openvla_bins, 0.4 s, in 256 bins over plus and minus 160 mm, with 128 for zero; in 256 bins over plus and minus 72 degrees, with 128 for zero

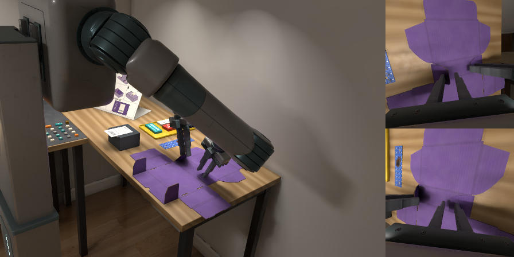R 43 184 1376, -35 67 65, 55 71 -44, 29. L -33 111 1442, 11 98 18, 65 7 -76, 30. Base. Camera 766, 10 -90 -42

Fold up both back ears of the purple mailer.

128 128 128 128 128 128 59 131 148 131 124 129 125 59 128 128 128
